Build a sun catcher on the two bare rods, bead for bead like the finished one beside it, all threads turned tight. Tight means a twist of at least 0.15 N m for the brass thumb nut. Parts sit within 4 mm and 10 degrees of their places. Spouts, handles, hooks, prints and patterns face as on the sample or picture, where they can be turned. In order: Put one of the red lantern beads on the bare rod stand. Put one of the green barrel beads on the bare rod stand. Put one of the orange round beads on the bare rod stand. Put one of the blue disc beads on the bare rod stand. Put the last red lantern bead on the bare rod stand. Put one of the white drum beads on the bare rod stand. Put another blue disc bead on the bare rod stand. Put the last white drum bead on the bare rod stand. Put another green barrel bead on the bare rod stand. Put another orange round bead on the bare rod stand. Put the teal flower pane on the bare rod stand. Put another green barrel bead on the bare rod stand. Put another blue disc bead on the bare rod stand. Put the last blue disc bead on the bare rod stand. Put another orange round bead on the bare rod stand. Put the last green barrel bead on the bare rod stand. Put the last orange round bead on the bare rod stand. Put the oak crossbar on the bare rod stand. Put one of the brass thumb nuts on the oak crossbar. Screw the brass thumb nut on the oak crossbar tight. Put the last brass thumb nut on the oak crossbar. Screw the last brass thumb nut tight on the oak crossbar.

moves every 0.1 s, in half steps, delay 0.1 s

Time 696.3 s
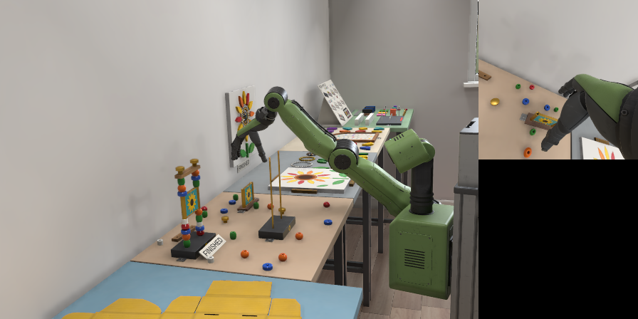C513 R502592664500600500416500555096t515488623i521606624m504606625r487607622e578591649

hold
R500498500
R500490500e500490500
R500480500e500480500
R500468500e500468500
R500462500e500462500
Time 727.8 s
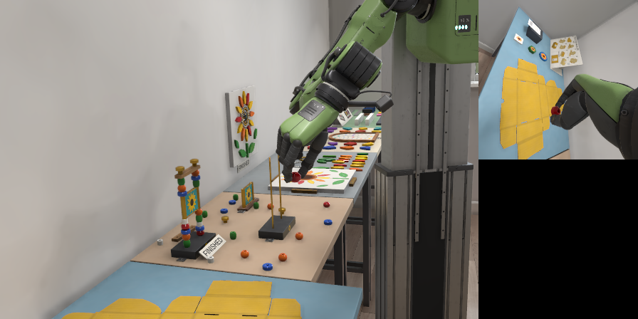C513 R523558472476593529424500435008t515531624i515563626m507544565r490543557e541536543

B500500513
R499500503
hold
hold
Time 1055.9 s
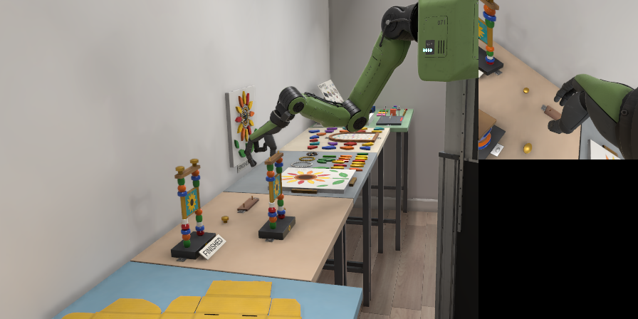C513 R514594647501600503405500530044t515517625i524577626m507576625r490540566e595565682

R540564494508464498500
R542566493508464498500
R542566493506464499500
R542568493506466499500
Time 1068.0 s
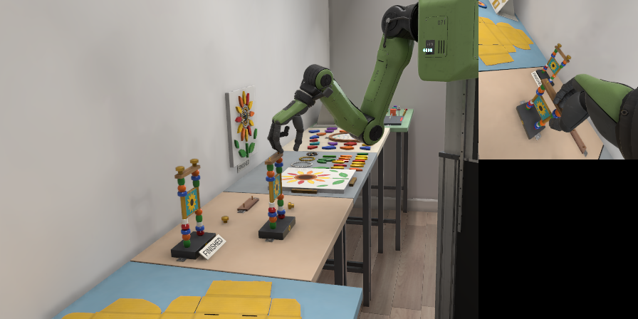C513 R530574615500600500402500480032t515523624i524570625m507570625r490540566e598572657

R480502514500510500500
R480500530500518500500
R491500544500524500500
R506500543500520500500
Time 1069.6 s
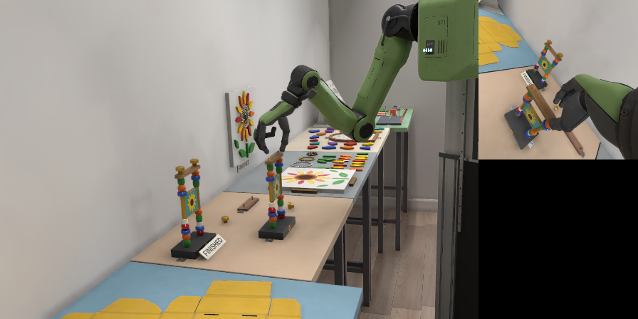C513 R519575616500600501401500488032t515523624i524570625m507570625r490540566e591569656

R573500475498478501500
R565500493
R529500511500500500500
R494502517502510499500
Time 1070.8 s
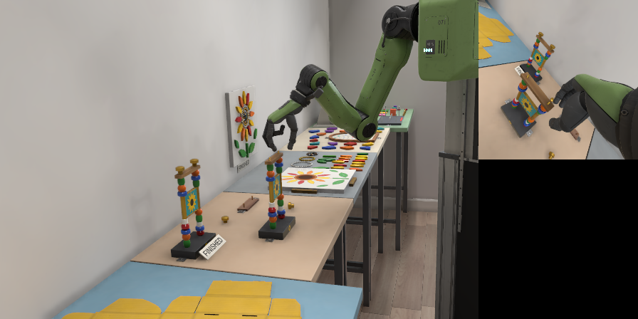C513 R521575624500600500400500501032t515523624i524570625m507570625r490540566e592569664

R469500481500494500500
R498498480500490500500
R515498482500490500500
R516498480500488500500
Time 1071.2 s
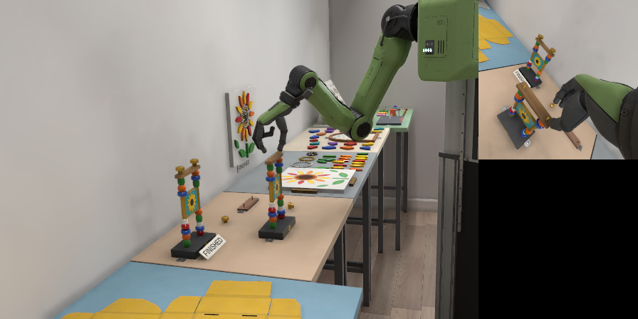C513 R520575620500600500400500495032t515523624i524570625m507570625r490540566e591568660

R507500475500488500500
R501500481500492500500
hold
hold
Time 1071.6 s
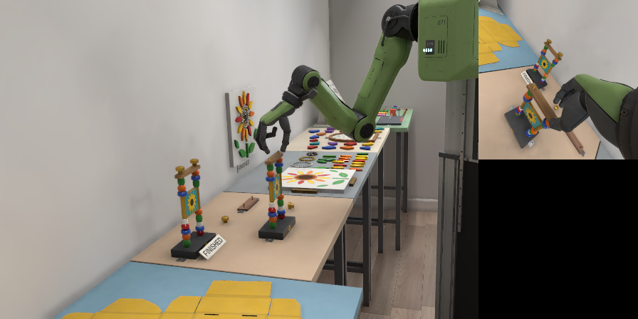C513 R521575617500600500401500490032t515523624i524570625m507570625r490540566e592569658

hold
R493500492500498500500
R493500483500494500500
R530500476500484500500
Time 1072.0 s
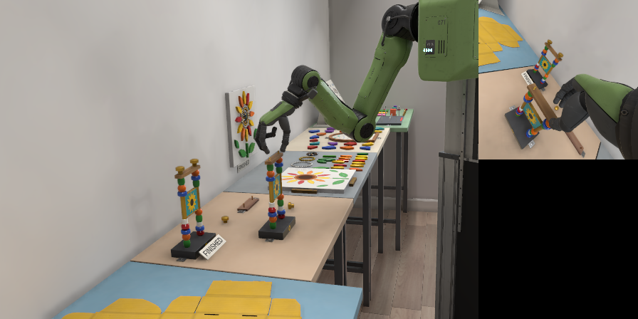C513 R520575616500600500401500488032t515523624i524570625m507570625r490540566e591569656

R571500476500476500500
R565500493500486500500
R529498511500500500500
R494500517500510500500
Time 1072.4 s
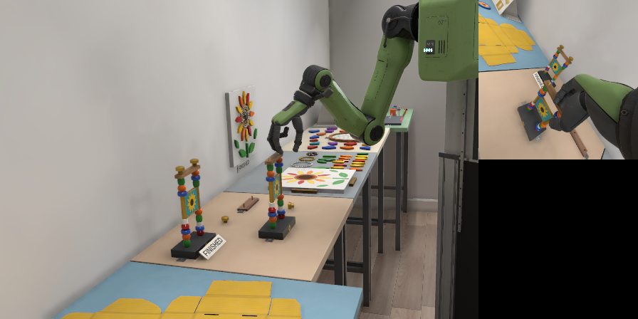C513 R530575614500600500402500479032t515523624i524570625m507570625r490540566e598572656

R478502517500512500500
R480502530500518500500
R491500544500524500500
R507498544500520500500
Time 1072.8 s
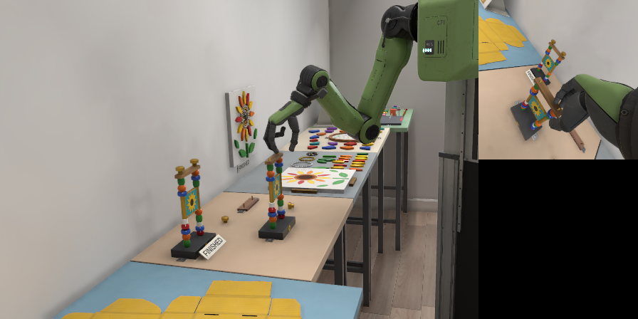C513 R527575620500600500400500491032t515523624i524570625m507570625r490540566e596570662

R509498529500514500500
R476500514500512500500
R438500505500512500500
R441500489500504500500
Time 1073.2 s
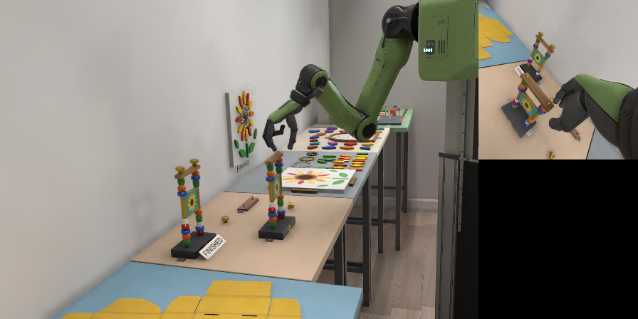C513 R521575624500600500400500501032t515524624i524570625m507570625r490540566e592569664

R469500481500494500500
R500500479500490500500
R515498482501488502500
R516498480500488500500
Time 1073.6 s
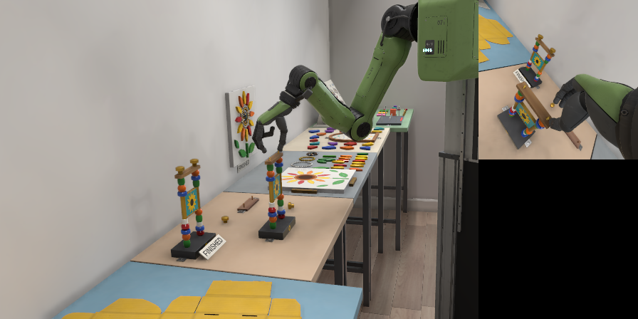C513 R520575620500600500400500495032t515523624i524570625m507570625r490540566e591568660

R505500476500488500500
R492500474500490500500
R490500478500492500500
R506500483500492500500
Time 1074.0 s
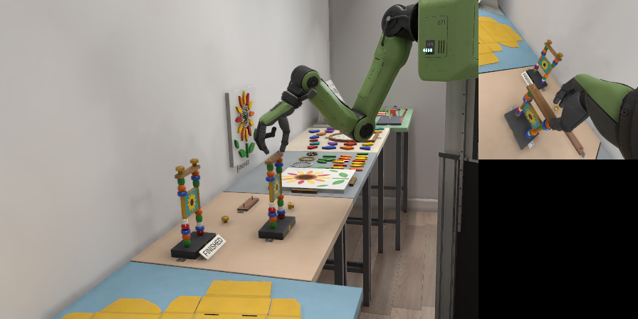C513 R519575616500600500401500488032t515523624i524570625m507570625r490540566e591569656

R527500487501488502500
R528500496508482502500
R515502503515476503500
R506502503518474504500
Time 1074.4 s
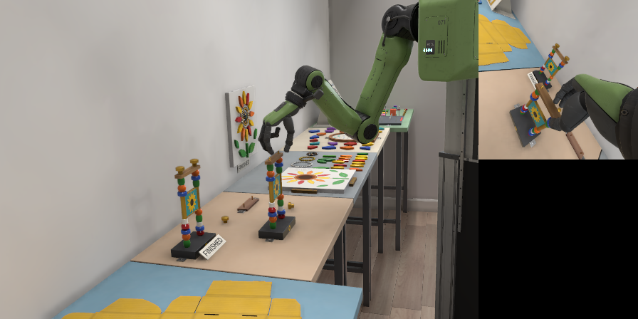C513 R524575615499600505403500476032t515523624i524570625m507570625r490540566e594570655

R505504504518474504500
R504502507517474506500
R504500507518474508500
R504498507517474509500
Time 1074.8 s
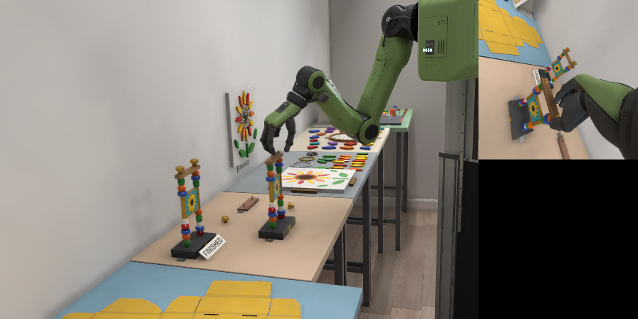C513 R524575617492598517409500458032t515523624i524570625m507570625r490540566e595571656

R503498505516476507500
R501500506514480508500
R500500504511484508500
R501500502506490503500
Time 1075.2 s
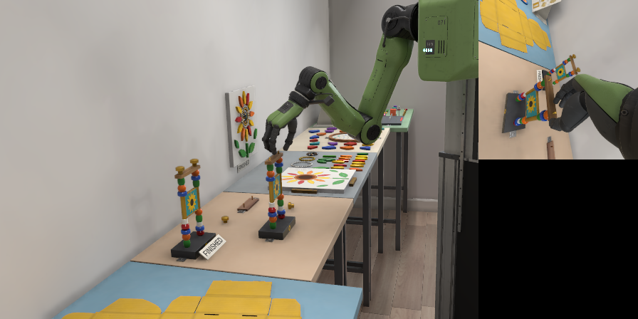C513 R524575618484595525416500445032t515523624i524570625m507570625r490540566e597571657

R500500500503496501500
R500500500
hold
Rt500504500i500495500m500496500
Rt500505500m500495500
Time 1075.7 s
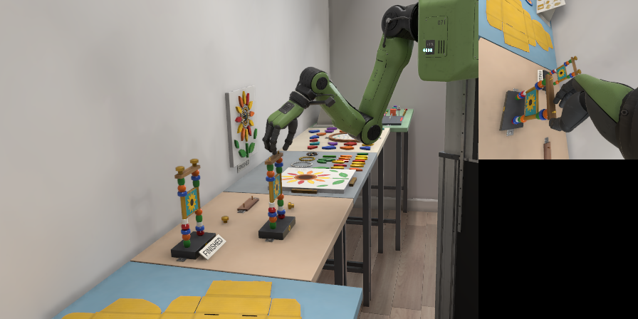C513 R524575618483595526417500444030t515524624i524569625m507569625r490540566e597571657

Rt500505500i500495500m500495500
Rt500505500i500494500m500495500
Rt500504500i500495500m500495500
Rt500504500i500494500m500495500
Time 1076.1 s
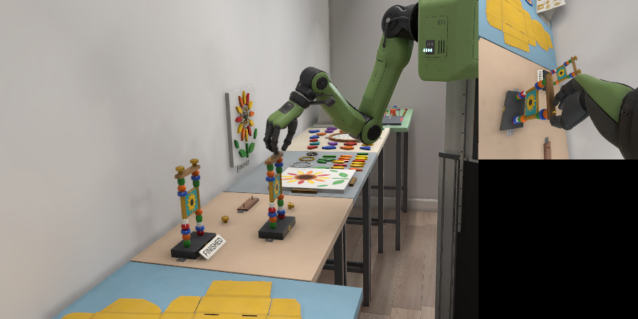C513 R524575618483595526417500444018t515530624i524563626m507563625r490540566e597571657

Rt500504500i500494500m500495500
Rt500504500i500494500m500495500
Rt500505500i500494500m500495500
Rt500505500i500494500m500495500
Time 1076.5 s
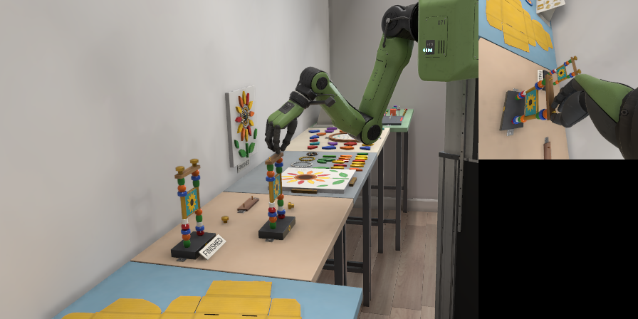C513 R524575618483595526417500444006t515535624i524556626m507557625r490540566e597571657

Rt500505500m500495500
Rt500505500m500496500
R500500500499502498500t500502500i499498499m500499500
R498498501493512495500t500508497i498495498m499496498
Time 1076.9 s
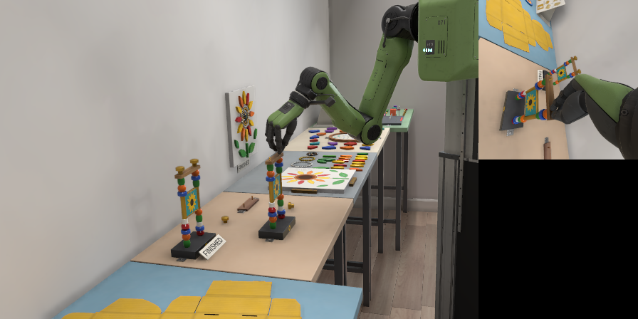C513 R524575618483595526417500444000t515540625i524551626m507552626r490540566e597571657

R497498502486524492500t501517493i497491496m499491495r500500497
R497498502482532492500t502520492i497490496m499490495
R497498502479534491500t501510497i499495498m499495498r500500497
R497498504480534493500t501502499i500496499m499499500r500500497
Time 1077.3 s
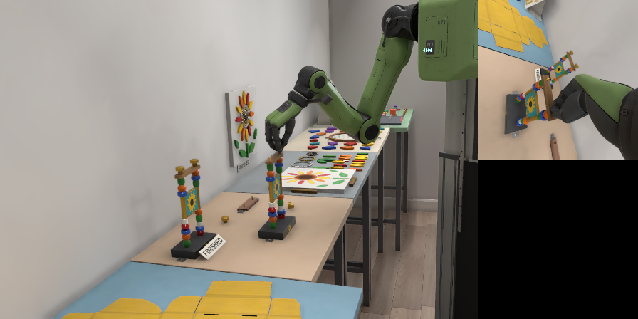C513 R524575618492598518409500459000t515543624i523549625m507549625r490540563e594570658

R496498505481534495500i500496499m499500500
R497498504484530495500t501502499i499499500r500501497
R499498503486526496500
R499500503492516498500r500501500
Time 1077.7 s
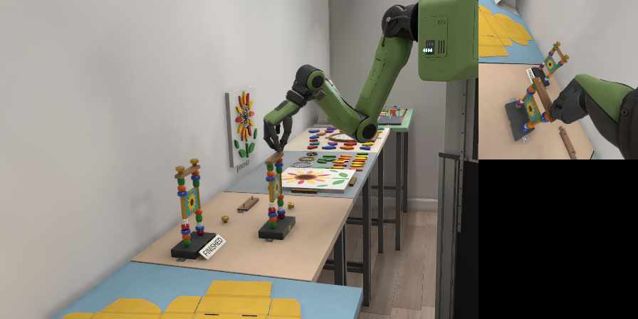C513 R524575619499600505402500483000t515541624i524550626m506550625r490541559e593570659

Ri500499499m500499499r500500501
R500500500t500504499i500498499
hold
Rt501503499i501502501
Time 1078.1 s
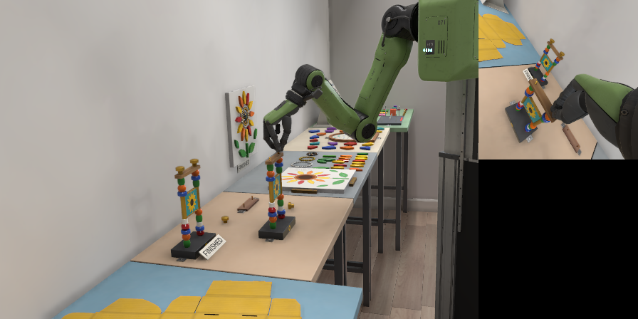C513 R523575619500600504401500485000t514541624i523548625m506550625r490541560e593570659

R500498500t501497500i502508502m501506501r500500502
R500496500t501485501i502518502m501517502r500499504
Rt500477500i501525500m501524501r500499505
R502496499t500480500i499522499m500520500r500499504
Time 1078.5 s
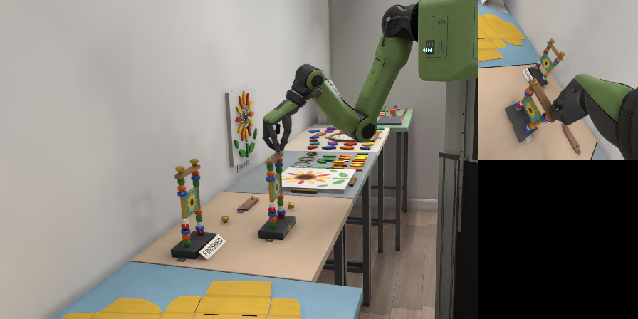C513 R523574619500600504401500485012t515533625i525559627m507561626r490541563e593569659

R502486499i499513498
R500472500500502500500i499505499
R496456500500504500500
R488450502502506499500
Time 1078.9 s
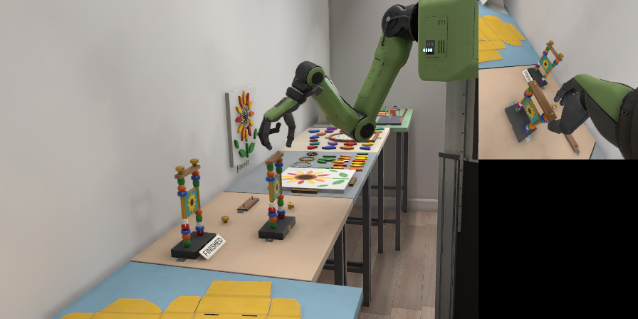C513 R524570619500600504401500486044t515517624i524576625m506577626r490540566e590568657

R460476511503510498500
R434514521505512497500
R422550525505512497500
R425570526503510498500
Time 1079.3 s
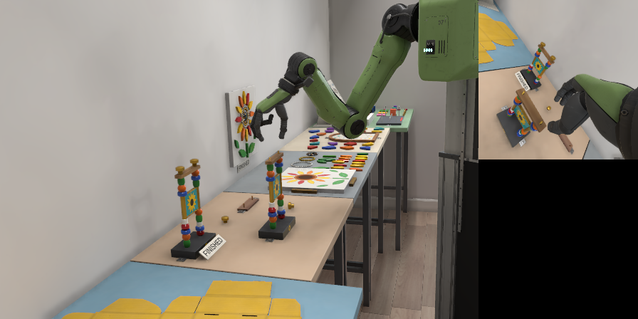C513 R512570622502600507400502494045t515517624i524577625m506577626r490540566e582564658

R433582524500510500500
R439586523499508503500
R442590523497508504500
R443592525497508502500
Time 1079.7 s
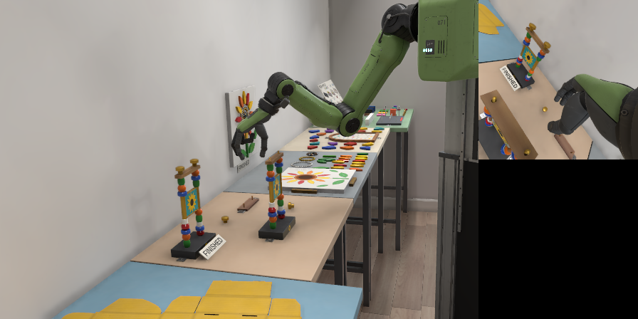C513 R501584626503600507400503499045t515517624i524577625m506577626r490540566e581563660

R443594525495510503500
R444592522495508503500
R447592523495508503500
R450592521495506503500
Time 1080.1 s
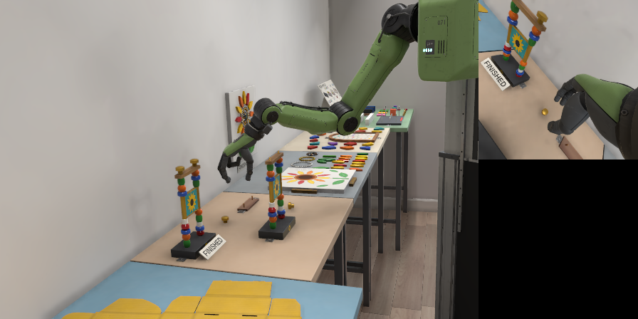C513 R488605631502600503400502506045t515517624i524577625m506577626r490540566e578562659

R462584519495504503500
R474574515496502505500
R486556508497498504500
R495540503
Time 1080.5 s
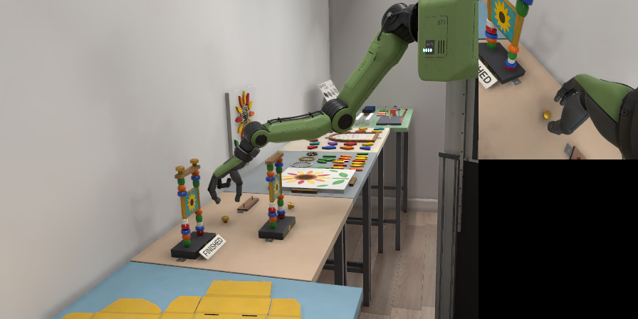C513 R482620634501600501400501508045t515517624i524577625m506577626r490540566e575559656

R498520501
hold
hold
hold
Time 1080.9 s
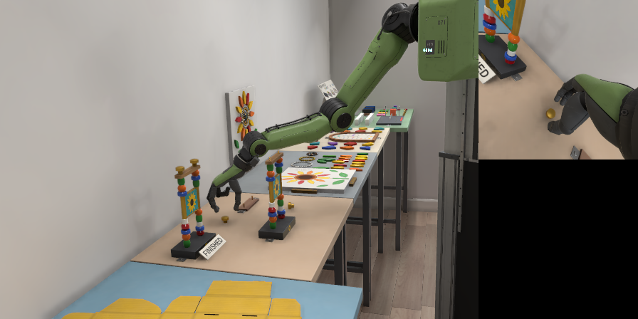C513 R481623634500600500400500507045t515517624i524577625m506577626r490540566e574559655

R497510502500500500500t500503500m500499500
R494520501500498500500t500510499i499496500m500495499r500500499
R493526499t500504500i500497500m500496500r500501500
R495526498500496500500t500507499i500496500m500496499
R498526501t501516497i499491499m500492498r500500498
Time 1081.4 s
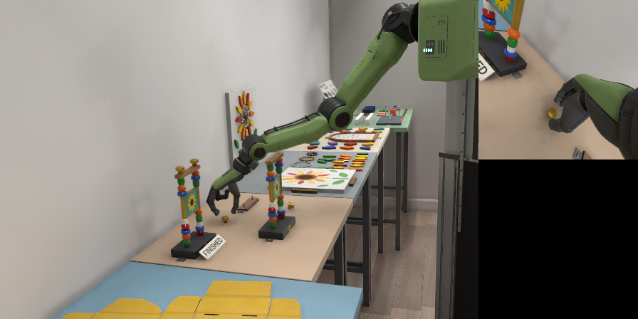C513 R480627634501600500400501506035t515523624i524574625m506573625r490540566e572557653

R500522500t500503500i500498500m500498500r500499500
R502514499499498503500t500494501m500502501
Rt499488502
R501500502500500500500t500493501
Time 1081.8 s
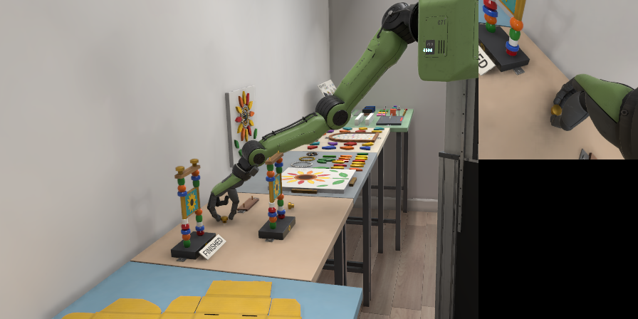C513 R480632634500600500400500504032t515524624i524571625m506571625r490540566e571556652

Rt500498500i500501500
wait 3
R500500500
R498500501
hold
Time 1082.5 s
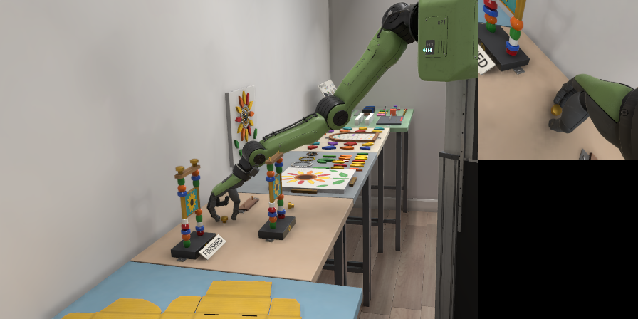C513 R480631634500600500400500504035t515522624i524572625m506572625r490540566e571556652

hold
hold
Rt500505500i500496500m500495500
hold
Ri500496500m500495500
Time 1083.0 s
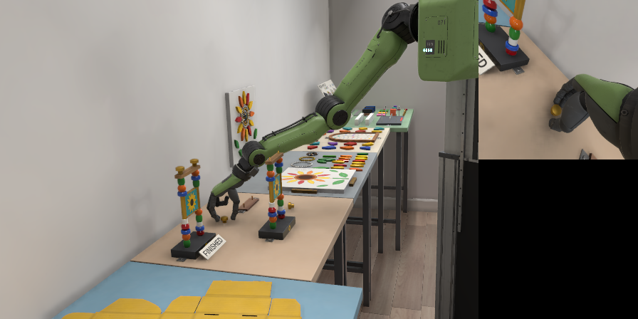C513 R480631634500600500400500504027t515526624i524568625m506568625r490540566e570556652

Rt500504500i500496500m500495500
Rt500504500i500496500m500495500
Ri500495500m500495500
Rt500504500i500495500m500499500
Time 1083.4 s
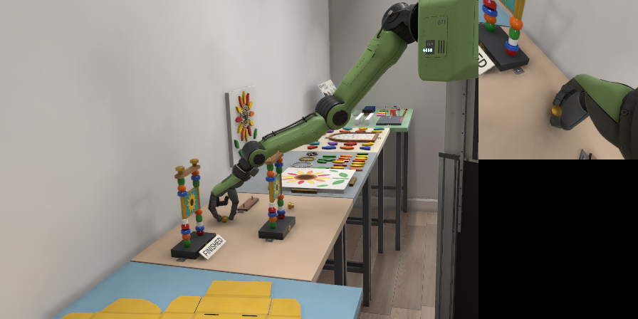C513 R480631634500600500400500504020t515529624i524564625m506563626r490540566e570556652

Rt500502500i500499500m500499500
Rt501508498i499498499m500497498r500501499
Rt501512496i499496498m500494497r500500497
Rt501509497m500495498
